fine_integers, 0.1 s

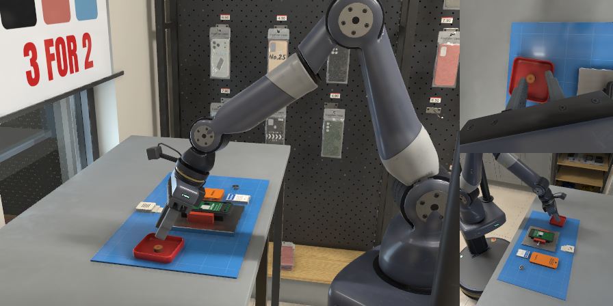R 450 345 51, 27 37 -89, 80 -59 0, 34. Camera -278 862 518, 68 -66 -32, -70 -72 0
45022,34513,5118,-25549,-12910,-6214,3410

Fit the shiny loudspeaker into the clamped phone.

46438,30336,6410,-25945,-12325,-6295,3410
